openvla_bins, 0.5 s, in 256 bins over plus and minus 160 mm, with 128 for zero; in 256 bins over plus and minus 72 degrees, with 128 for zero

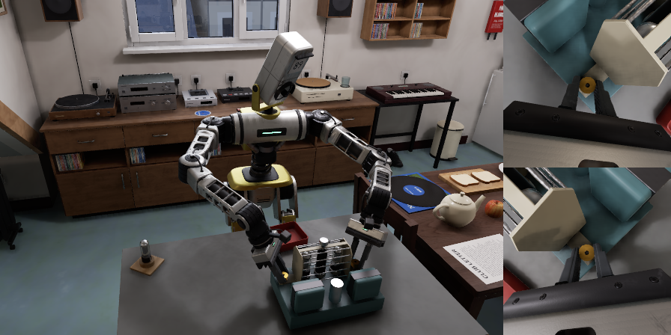R 91 313 1079, 46 85 26, -32 44 -84, 23. L 319 290 1135, -32 94 6, -78 -30 55, 25. Base. Camera 856, 1 -88 -47

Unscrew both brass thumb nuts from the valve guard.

128 129 128 129 95 110 0 127 127 129 129 94 110 0 128 128 128
